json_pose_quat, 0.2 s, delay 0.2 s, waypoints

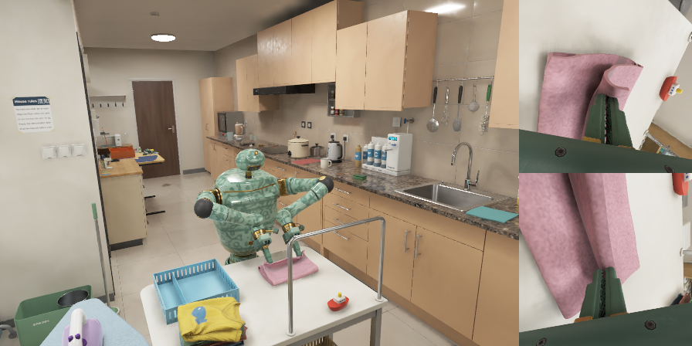R 532 -90 57, 68 1 -73, 73 -2 68, 3. L 539 68 60, 68 -3 -73, 73 -1 68, 4. Base. Camera 1814 -765 824, -87 43 -22, 45 89 -3
{"right": {"position": [0.532, -0.090, 0.057], "rotation": [0.255, 0.662, 0.653, 0.265], "gripper": 0.003}, "left": {"position": [0.539, 0.068, 0.060], "rotation": [0.269, 0.664, 0.650, 0.251], "gripper": 0.004}, "base": [0.000, 0.000, 0.000]}

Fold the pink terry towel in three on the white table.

{"right": {"position": [0.523, -0.092, 0.046], "rotation": [0.280, 0.658, 0.643, 0.274], "gripper": 0.006}, "left": {"position": [0.530, 0.069, 0.048], "rotation": [0.282, 0.656, 0.643, 0.278], "gripper": 0.006}}
